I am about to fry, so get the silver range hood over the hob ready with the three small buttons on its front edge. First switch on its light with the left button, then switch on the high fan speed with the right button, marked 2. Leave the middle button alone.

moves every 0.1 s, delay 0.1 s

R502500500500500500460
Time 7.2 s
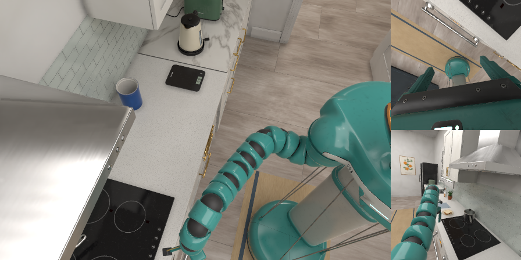C561 R497787285500600500452500588110e527730330

R497495499499501503460
R489487499498502507460
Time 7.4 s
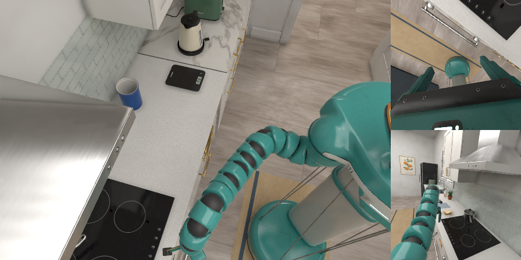C561 R497786285500600500452500588110e527730330

R482477499497503511500
R476469499497504515460
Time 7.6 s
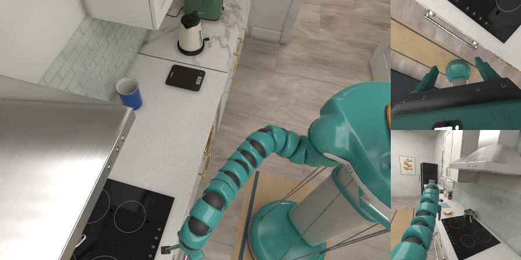C561 R493782285493600498454499589077e528728331

R472465501496506517460
R472462502496506518460
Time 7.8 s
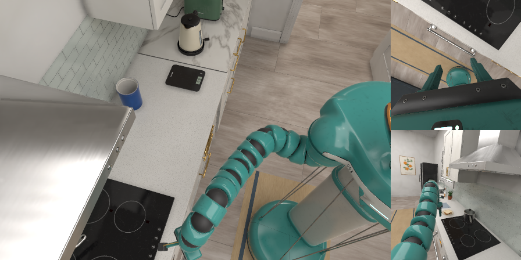C561 R487775285481598495457496590056e528727331

R473459503497507518460
R474459504497507518473e503498496
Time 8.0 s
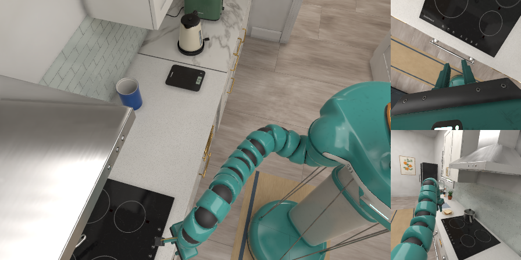C561 R479764285465594493464493593007e530724332

R476458505497507518500
R478458508497508517500
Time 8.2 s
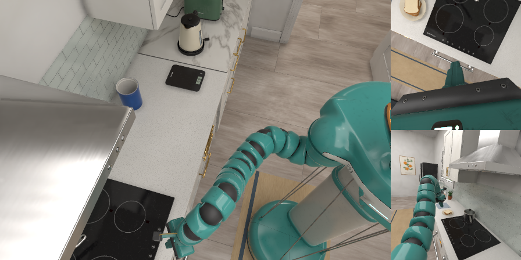C561 R475757286456590493468492594000e531724331

R480455510497508518500
R482455510497508518500
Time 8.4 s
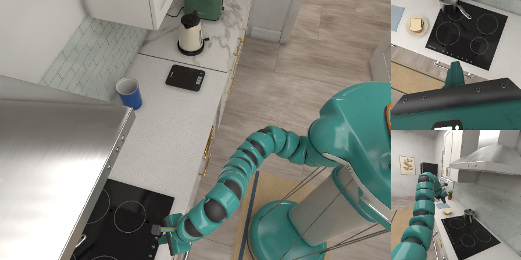C561 R470748288445583494475491596000e532722331

R484454512498509517500
R486453514498509517500
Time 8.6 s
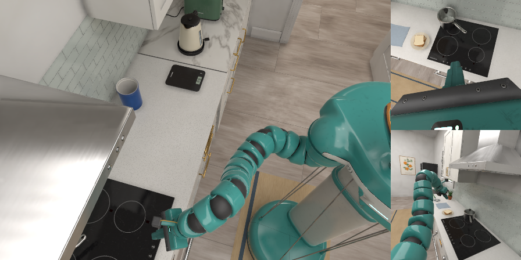C561 R465735291432573496484490598000e534720330

R489452516498510517500
R492451518498510517500
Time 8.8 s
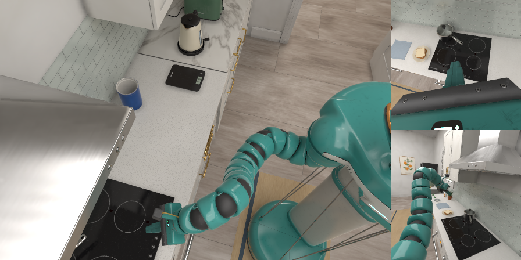C561 R463727294425567499490490599000e534719330

R495451519498510517500
R497452520498511516500
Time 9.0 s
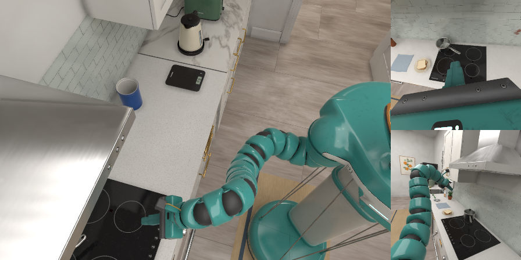C561 R461713299416555505501492600000e536718327

R499455521498511515500
R502459520498509513500
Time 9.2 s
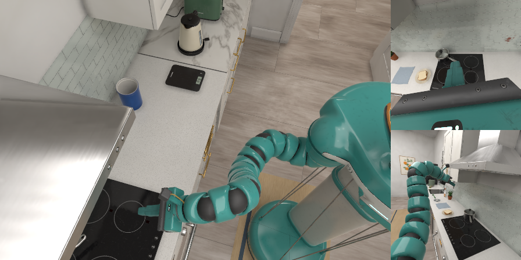C561 R460706302413548509507494600000e537717326

R503466518498508511500
R504474514498506509500
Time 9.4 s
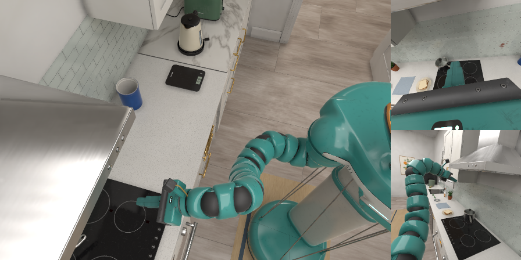C561 R460697307409540514514497599000e538716325

R503484508499504506500
R503494503
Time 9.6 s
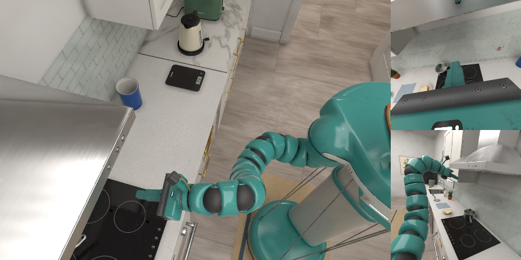C561 R460692310408535517518500598000e538715324

Re499515460
Re500518451
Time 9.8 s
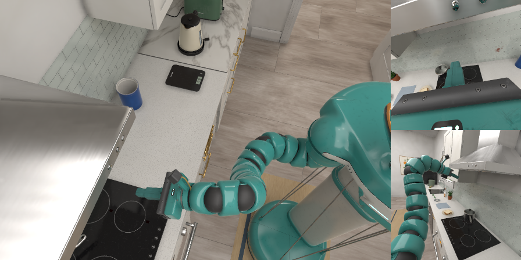C561 R460691310408534518519500598000e538715324

hold
R503505499
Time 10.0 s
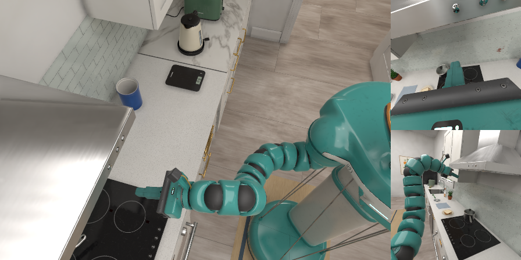C561 R460691310408534516518501598000e538718315

hold
R502500502
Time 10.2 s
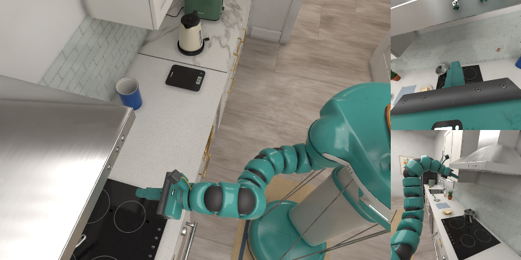C561 R460691310408534518519500598000e539720312

hold
R502500498
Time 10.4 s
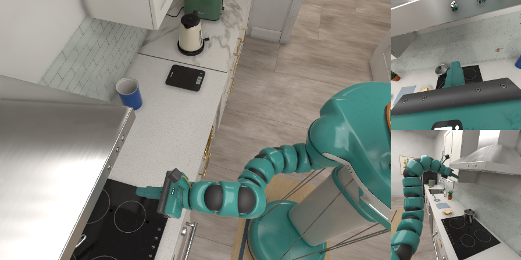C561 R460691310408534518519500598000e539720311

R502496498e498493500
R502488499
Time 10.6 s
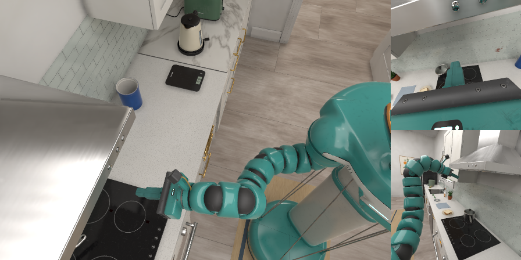C561 R460691310408534518519500598000e539720311

R502481500e497478501
R502479499e497476501
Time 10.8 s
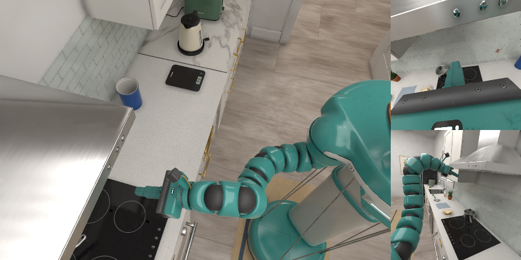C561 R460688310408534518519500598000e539717311

R503476499e498474500
R503477499e498475500
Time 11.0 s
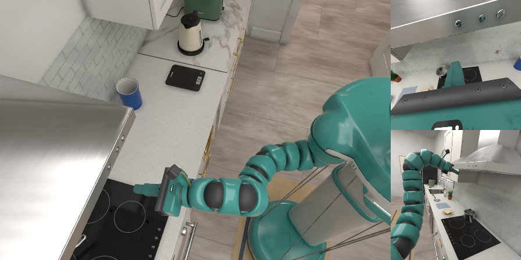C561 R460683310408534518519500598000e538712311

R502478499e498476501
R502479499e498476501
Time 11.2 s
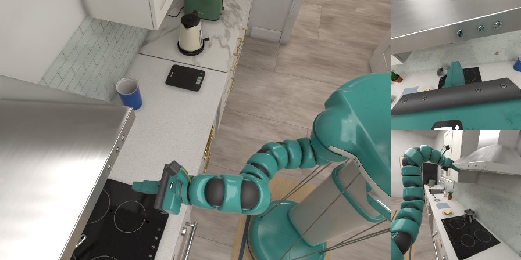C561 R460676310408534518519500598000e539705311

R502478500e498476501
R503478500e498476500
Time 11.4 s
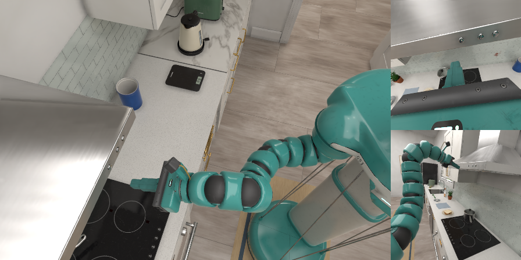C561 R460671310408534518519500598000e538700311

R503483499e499480500
R502491499
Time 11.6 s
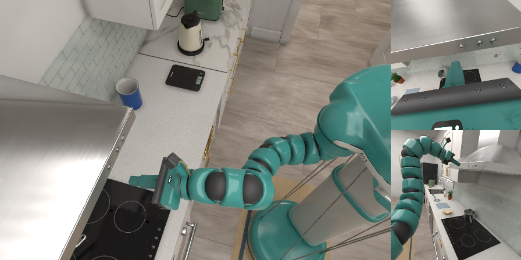C561 R460667310408534518519500598000e539696311

hold
hold
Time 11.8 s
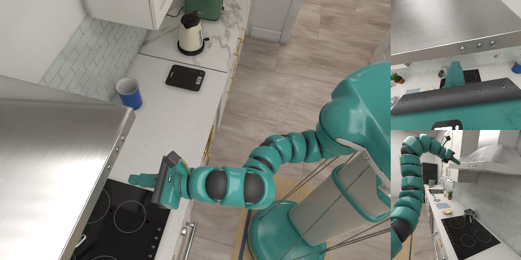C561 R460667310408534518519500598000e539695311

hold
R503499499
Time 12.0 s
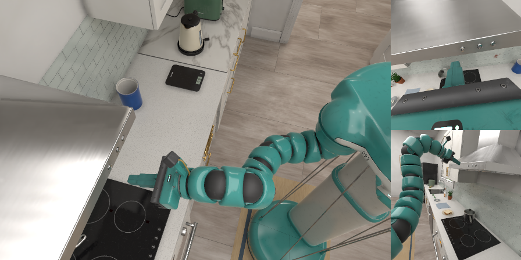C561 R460667310408534518519500598000e539695311

hold
R497502504
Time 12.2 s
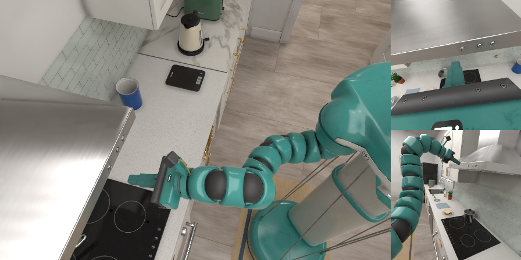C561 R460667310408534518519500598000e539695311

R488506512
R480508517
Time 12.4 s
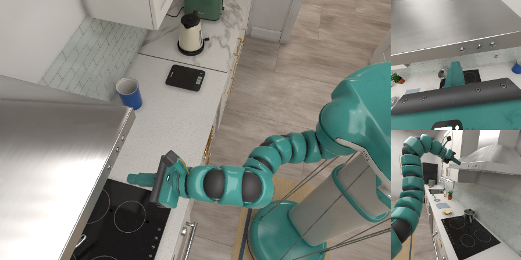C561 R459667311408534518519500598000e538695312

R478506516
R482503511
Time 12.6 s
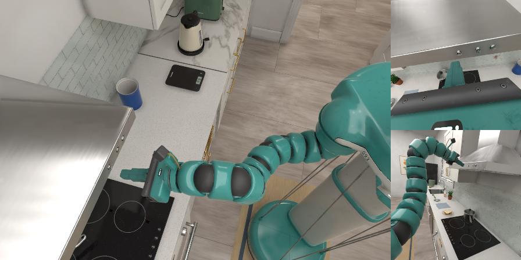C561 R452670316408535518519500598000e533697316

R489500505
R494499502
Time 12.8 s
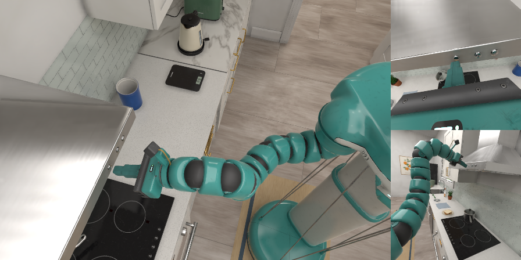C561 R449670318408535518519500598000e531697317

R496499501
R497499501
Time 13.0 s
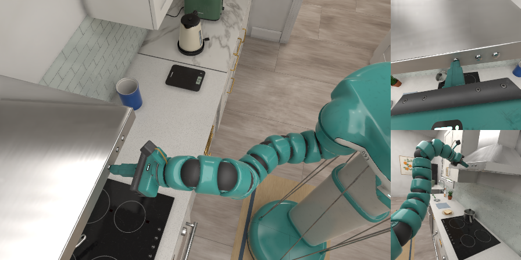C561 R447670318408534518519500598000e530697318

hold
R500499500499500501500
